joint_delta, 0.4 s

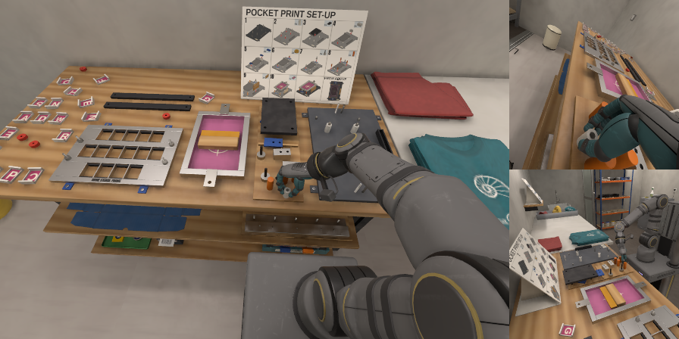R joints -4 -16 -9 140 44 55 -86, 311 91 33, -15 9 -99, 51 86 0, 11, tips 13 25 104, 18 48 105, 3 50 105. Torso joints 419. Base. Head 3 54. Camera 12 162 543, 58 3 -81, 5 -100 0

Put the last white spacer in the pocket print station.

R513455507430450588586489t500504499i500497499m500498499 B500500500
